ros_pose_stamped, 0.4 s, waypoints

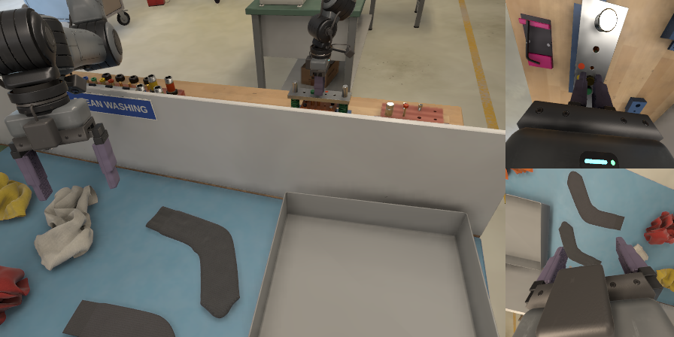R 598 -221 386, 24 0 -97, 0 -100 0, 94. L 9 352 128, 1 -1 -100, 88 -48 1, 15. Base. Camera 1017 15 727, -75 6 -66, 16 98 -9
right_pose: {position: {x: 0.5980, y: -0.2212, z: 0.3858}, orientation: {x: -0.992, y: 0.000, z: -0.122, w: 0.000}}
right_gripper: {position: 0.0940}
left_pose: {position: {x: 0.0088, y: 0.3523, z: 0.1278}, orientation: {x: 0.861, y: 0.509, z: 0.001, w: 0.007}}
left_gripper: {position: 0.0151}
base: {forward: 0.0000, left: 0.0000, turn_left: 0.000}

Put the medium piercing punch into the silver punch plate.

left_gripper: {position: 0.0301}
base: {forward: 0.0001, left: 0.0001, turn_left: 0.000}
